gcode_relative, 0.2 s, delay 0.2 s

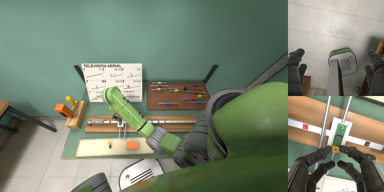R 466 -23 77, 7 -1 -100, 13 99 0, 12, tips 18 -15 147, 18 14 147, -18 10 146, -18 -10 145. L 20 541 134, 0 0 -100, 96 -28 0, 126, tips 18 74 147, 18 -74 147, -18 -74 147, -18 74 147. Base. Head -25 55. Camera 97 -29 774, 52 -24 -82, -42 -91 0

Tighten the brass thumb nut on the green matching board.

T1 G91 G1 X-0.2 Y-2.0 Z0.1 A-0.1 B0.1 C-5.2 S0.0
